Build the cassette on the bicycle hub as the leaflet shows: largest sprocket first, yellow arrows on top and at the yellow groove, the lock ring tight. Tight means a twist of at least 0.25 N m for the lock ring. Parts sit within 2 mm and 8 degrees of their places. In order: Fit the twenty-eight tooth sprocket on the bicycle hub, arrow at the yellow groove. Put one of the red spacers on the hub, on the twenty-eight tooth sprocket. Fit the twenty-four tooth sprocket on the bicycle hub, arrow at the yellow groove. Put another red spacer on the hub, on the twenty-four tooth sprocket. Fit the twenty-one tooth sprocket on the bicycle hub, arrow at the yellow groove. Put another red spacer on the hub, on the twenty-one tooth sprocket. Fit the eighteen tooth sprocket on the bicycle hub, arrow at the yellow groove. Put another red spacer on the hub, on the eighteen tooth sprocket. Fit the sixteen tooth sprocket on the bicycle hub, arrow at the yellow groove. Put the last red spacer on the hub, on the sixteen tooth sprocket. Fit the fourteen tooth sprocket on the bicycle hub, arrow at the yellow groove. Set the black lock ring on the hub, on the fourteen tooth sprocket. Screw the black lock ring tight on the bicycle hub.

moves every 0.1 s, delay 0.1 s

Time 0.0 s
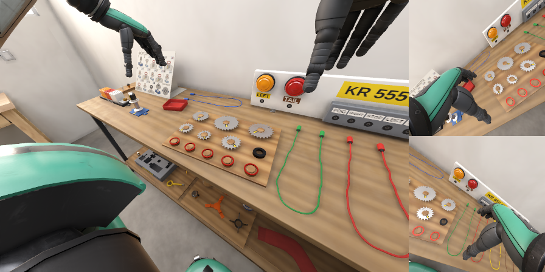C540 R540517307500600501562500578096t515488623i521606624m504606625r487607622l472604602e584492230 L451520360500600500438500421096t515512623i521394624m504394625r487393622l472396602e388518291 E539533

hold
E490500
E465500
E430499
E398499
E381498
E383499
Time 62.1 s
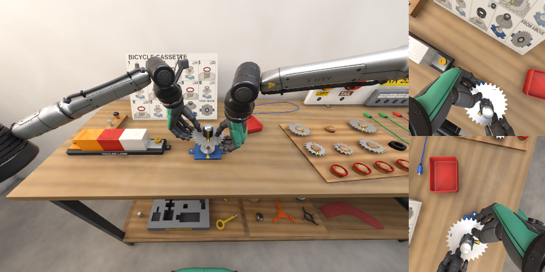C542 R509573334442571540574566490009t516542623i520570626m504561626r487561622l472563609e589504280 L490574342570571492562433459010t515459623i521431625m504439625r488439621l472437609e405540286 E500533

Ri500504500m500506499 Lt500512501
Rt499491501i501500500 Lt500509501i500499500
Rt499495501i501497500r501501500 Li500502500r500498501
R500499499t499494501i500496500 L498500499t500505501i500503500
R502499498t500493501i500496500 L497499499i500504500
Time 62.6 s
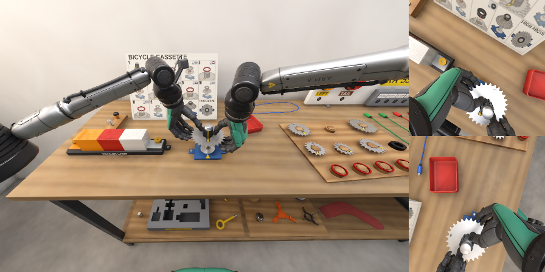C542 R509573334442571540575566490025t515531624i521574626m504568625r487568622l472570609e589504280 L490574343570571492563433459026t515471624i521427625m504433625r488432621l472430609e405540286 E500533

R503499496t500493501i500495500 L495499500t499505500i500504500
R505500495t500494501i500495500 L493499500t499504500i500504500
R507500494 L491500501t499501500
R509500493t500499500 L489500501t500499500
R511499492t500502500e510498491 L487500501t500498500
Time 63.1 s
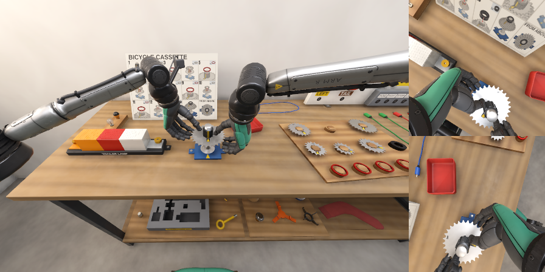C542 R511573332442571540574566490029t515523625i521567626m504568625r488568622l472570609e592504278 L486574343570571492562433459028t515476624i521432625m504433625r488432622l472430609e403541285 E500533

R512499492e510498491 L486500501e490497494
R508499494 L490500501
hold
hold
hold
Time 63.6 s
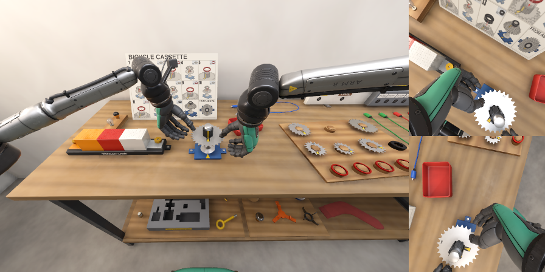C542 R515573330442571540574566490027t515526625i521567626m504568625r488568622l472570609e596503275 L482574343570571492562433459026t515474624i521432625m504433625r488432622l472430609e400540283 E500533

hold
hold
R508492496 L492492494
R516485494 L484485489
R520481493499497499500 L478480486500501501500
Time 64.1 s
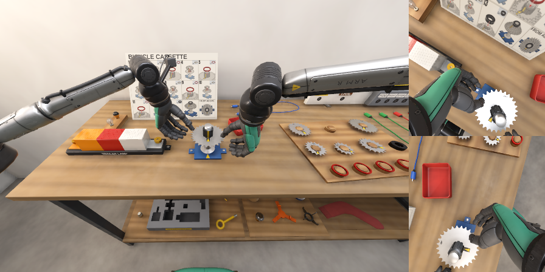C542 R517571329443571540575566490027t515526625i521567626m504568625r488568622l472570609e596503274 L480572342570571492562433460026t515474624i521432625m504433625r488432622l472430609e399539282 E500533

R519483493498493498500 L477481485501505504500
R517486495497486495500 L477482486502512509500
R516489497496479492500 L477484486503519513500
R516489498496473490500 L475485484505524517500
R518489497496470488500e505498493 L472485482507527519500
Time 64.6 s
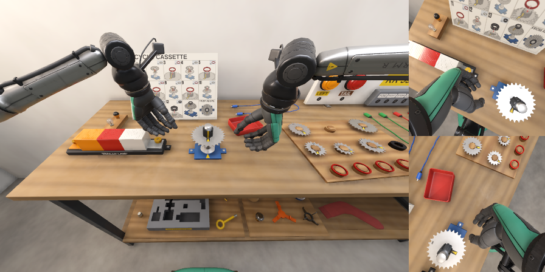C542 R526564326441578524580559505027t515526625i521567626m504568625r488568622l472570609e604504267 L468564334558580483562443445026t515474624i521432625m504433625r488432622l472430609e392535277 E500533

R518490495497468487500e504497493 L471486479509528519500
R518491494499468487500e505498492 L470487478511529518500
R518491494501468487500e507500491 L470488477513529516500
R518491494502468487500e508501490 L470487477514529515500
R518492493503467487500e510503488 L470489477515528513500
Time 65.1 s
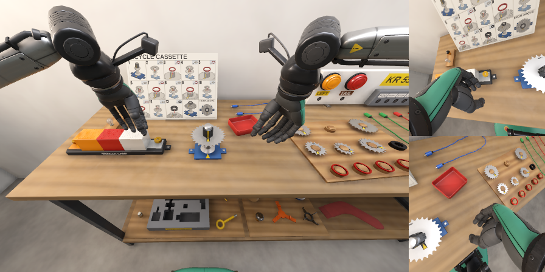C542 R536559322457590493577541549027t515526625i521567626m504568625r488568622l472570609e607504263 L451558323520596481538474411026t515474624i521432625m504433625r488432622l472430609e384530268 E500533

R518493493505468488500e512505485 L471490477516527511500
R518493493506468489500 L475491480514523508500
R518493492507468489500 L481493484511518506500
R519494491509468490500 L489496491506511503500
R519494492510468491500
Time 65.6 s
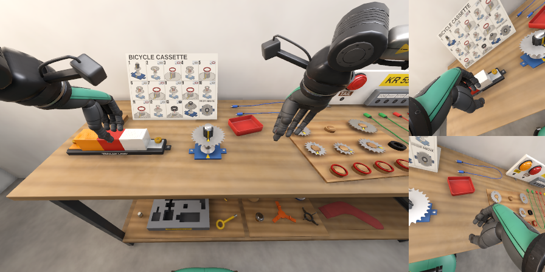C542 R547556319484597485544521587027t515526625i521567626m504568625r488568622l472570609e613507256 L438553315500600501502501400026t515474624i521432625m504433625r488432622l472430609e372530245 E500533

R519494492511469493500
R518494492510470494500
R515495492509475496500
R511496494508480497500
R506497497505489498500
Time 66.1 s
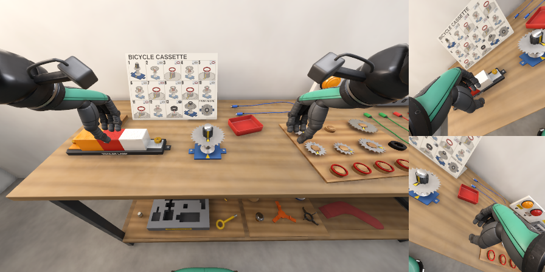C542 R556553315499600498498502600027t515526625i521567626m504568625r488568622l472570609e623521240 L438553314500600501500501400026t515474624i521432625m504433625r488432622l472430609e371530242 E500533

R503499499
hold
R500500500
Ri500501500
Rt500497500i500506501m500502501r500499499
Rt499485501i501518502m500512502r500488493l501494498
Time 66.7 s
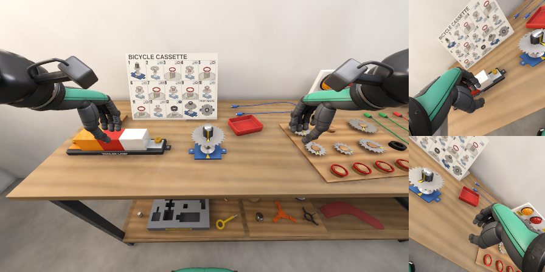C542 R557553315500600501492499600027t515526625i521567626m504568625r488568622l472570609e624525236 L438553314500600501500501400026t515474624i521432625m504433625r488432622l472430609e371530242 E500533

Rt500472500i502529501m501525502r501476476l505477488
Rt500468499i502529499m502531501r502473457l507468468
Rt501475497i502519497m502527498r501484453l505477459
Ri501511497r500495471l502490465
Rl500499483
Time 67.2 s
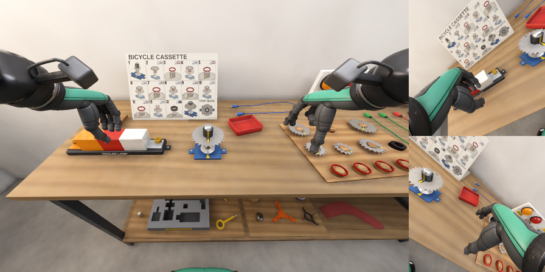C542 R557553315500600501492499600092t515493624i523600626m506599627r489539580l479539580e624524236 L438553314500600501500501400026t515474624i521432625m504433625r488432622l472430609e371530242 E500533

Rr501500498l501500495
Rr501500498l501500498
Rl501500498
B499497500
Rr500501499l500500499 B498491500
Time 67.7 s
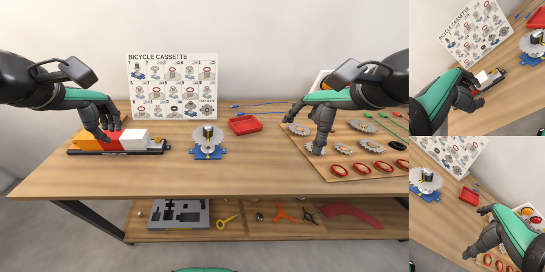C542 R557553315500600501492499600096t516488623i524606624m506606625r490539567l479538562e624524236 L438553314500600501500501400026t515474624i521432625m504433625r488432622l472430609e371530242 E500533

Rl500500499 B496482500
B494474500
Rl500501499 B492466500
B490459500
Rl500501499 B489453501
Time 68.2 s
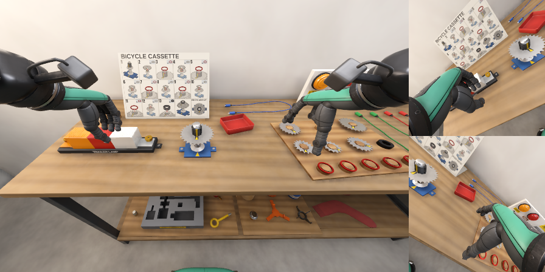C542 R557553315501600501492499600096t516488623i524606624m506606625r490540566l479538561e622524237 L438553314500600501500501400026t515474624i521432625m504433625r488432622l472430609e369530242 E500533

B488450501
B488447500
B488446500
B488445500
B488447501
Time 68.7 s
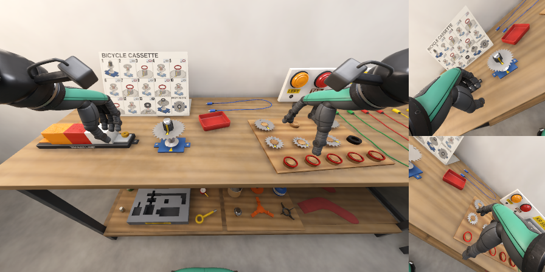C542 R557553315500600501492499600096t516488623i524606624m506606625r490540566l479539560e621524237 L438553314500600501500501400026t515474624i521432625m504433625r488432622l472430609e368530242 E500533

B488450500
B489454500
B490460500
B492466501
B494474500
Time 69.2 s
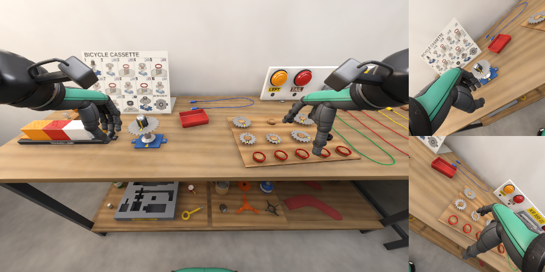C542 R557553315500600501492499600096t516488623i524606624m506606625r490540566l479539560e622524237 L438553314500600501500501400026t515474624i521432625m504433625r488432622l472430609e369530242 E500533

B496482500
B498492500
hold
hold
R490505502t499508501i500496501m500496500
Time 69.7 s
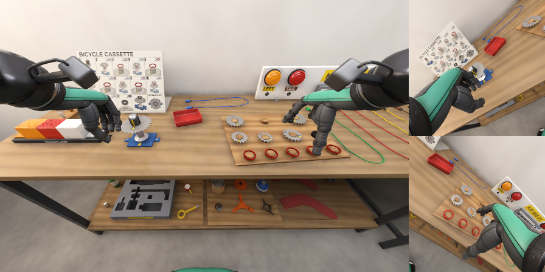C542 R557553315500600501492499600096t516488623i524606624m506606625r490540566l479539560e624524236 L438553314500600501500501400026t515474624i521432625m504433625r488432622l472430609e371530242 E500533

R484511505t499514501i500491501m500490500
R477518508t500516501i500488501m500487500
R471523510t500513500i500488500m500488500
R469531514t500506500i500489500m500488500
R472537517t500506500i500499500m500497500
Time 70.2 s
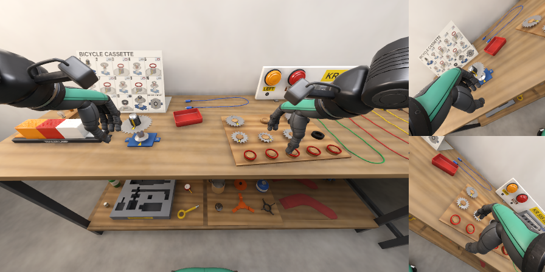C542 R547561318501600501492499600071t515505624i524592625m506592625r490540566l479539560e621519244 L438553314500600501500501400026t515474624i521432625m504433625r488432622l472430609e371530242 E500533

R479537519t501518499i500493500m500491499r500500498l500500498e485491530
R485534517t500502500i500496500m500497500r500500499l501500500
R491527515t500508500m500495500l500500499
R494521511t499492501m500500501r500500501l500500501
R497511506t500495500
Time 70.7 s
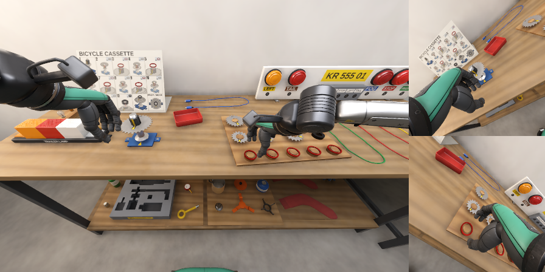C542 R538578327500600501491499600054t515515624i523585626m506584625r490540565l479539559e614516259 L438553314500600501500501400026t515474624i521432625m504433625r488432622l472430609e371530242 E500533

hold
hold
R500499500
hold
hold
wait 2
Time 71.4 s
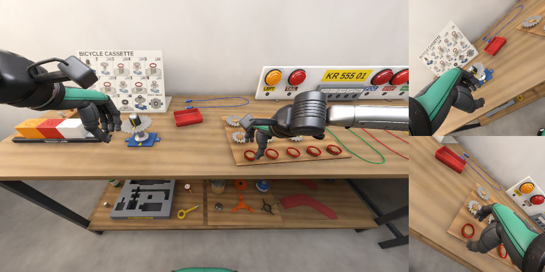C542 R537580328500600501491499600060t515509624i523585626m506584626r490540566l478539560e613516261 L438553314500600501500501400026t515474624i521432625m504433625r488432622l472430609e371530242 E500533

R501500500
hold
R501500500
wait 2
R500507501
R500515502
R500519502
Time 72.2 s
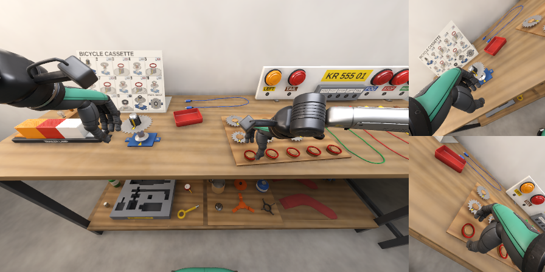C542 R537582328500600501491499600060t515509624i523585626m506584626r490540566l478539560e614517261 L438553314500600501500501400026t515474624i521432625m504433625r488432622l472430609e371530242 E500533

R500518501
R500515500
R500511499
R500505500
hold
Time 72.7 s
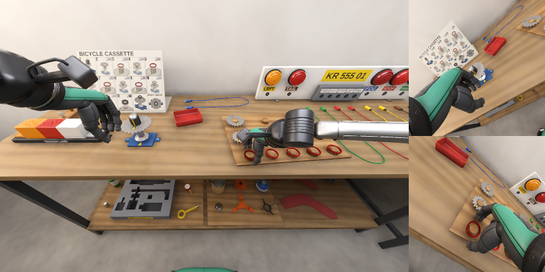C542 R537589329500600501491499600060t515509624i523585626m506584626r490540566l478539560e613519263 L438553314500600501500501400026t515474624i521432625m504433625r488432622l472430609e371530242 E500533

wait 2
Rt500506500i500496500m500495500
hold
Ri500496500m500495500
Rt500504500i500495500m500495500
Rt500504500i500495500m500495500
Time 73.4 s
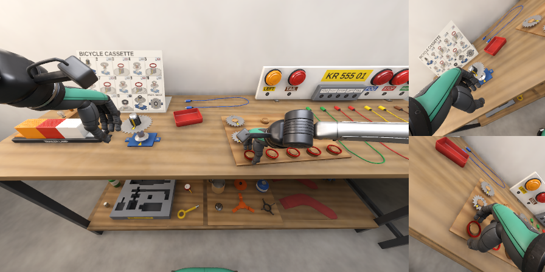C542 R537589329500600501491499600051t515514624i523581626m506580626r490540566l478539560e613519263 L438553314500600501500501400026t515474624i521432625m504433625r488432622l472430609e371530242 E500533

Ri500495500m500495500
Rt500504500i500495500m501494500
Rt500504500i500494500m501495500
Ri500495500m500494500
Rt500501500i500499500m500499500
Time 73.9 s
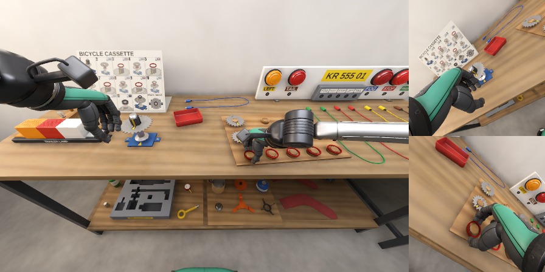C542 R537589329500600501491499600040t515518624i524573626m507573626r490540566l478539560e613519263 L438553314500600501500501400026t515474624i521432625m504433625r488432622l472430609e371530242 E500533

Rt500506499i500498499m500497499r500500499l501500499
Rt500508499i500497499m500497498r500500497l501500497
hold
Rt500508499i499496500m500495499r500500497
Rr500500497l500500497
